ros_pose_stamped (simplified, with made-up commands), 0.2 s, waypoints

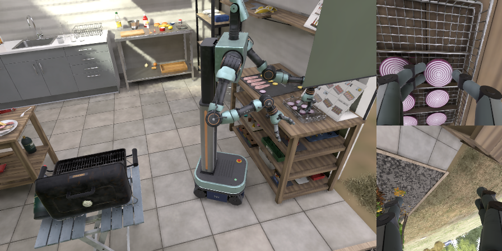R 429 -299 961, 57 0 -82, 46 83 32, 126, tips 0 -75 146, 12 74 147, -12 74 147. L 585 173 832, -13 -6 -99, -87 -48 14, 46, tips 0 31 145, 12 -31 147, -12 -32 147. Base. Camera 249 -1565 1870, -27 77 -58, 96 29 -6
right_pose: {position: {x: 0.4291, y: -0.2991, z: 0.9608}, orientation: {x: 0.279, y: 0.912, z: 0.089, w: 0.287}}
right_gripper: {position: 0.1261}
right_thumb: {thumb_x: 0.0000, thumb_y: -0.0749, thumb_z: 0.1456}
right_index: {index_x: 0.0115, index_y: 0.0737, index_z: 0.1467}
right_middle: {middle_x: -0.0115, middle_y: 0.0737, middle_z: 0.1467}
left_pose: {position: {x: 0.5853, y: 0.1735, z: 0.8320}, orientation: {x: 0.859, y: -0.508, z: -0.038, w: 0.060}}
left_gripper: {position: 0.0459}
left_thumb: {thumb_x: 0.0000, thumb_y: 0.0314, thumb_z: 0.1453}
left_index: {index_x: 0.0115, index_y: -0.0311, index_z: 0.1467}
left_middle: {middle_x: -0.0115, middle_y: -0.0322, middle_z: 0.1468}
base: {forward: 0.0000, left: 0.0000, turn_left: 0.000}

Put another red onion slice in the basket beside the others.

right_pose: {position: {x: 0.4290, y: -0.2990, z: 0.9607}, orientation: {x: 0.279, y: 0.912, z: 0.088, w: 0.288}}
right_index: {index_x: 0.0115, index_y: 0.0736, index_z: 0.1468}
right_middle: {middle_x: -0.0115, middle_y: 0.0736, middle_z: 0.1468}
left_pose: {position: {x: 0.5842, y: 0.1724, z: 0.8250}, orientation: {x: 0.859, y: -0.508, z: -0.037, w: 0.060}}
left_gripper: {position: 0.0313}
left_thumb: {thumb_x: 0.0000, thumb_y: 0.0205, thumb_z: 0.1433}
left_index: {index_x: 0.0115, index_y: -0.0232, index_z: 0.1454}
left_middle: {middle_x: -0.0115, middle_y: -0.0233, middle_z: 0.1454}
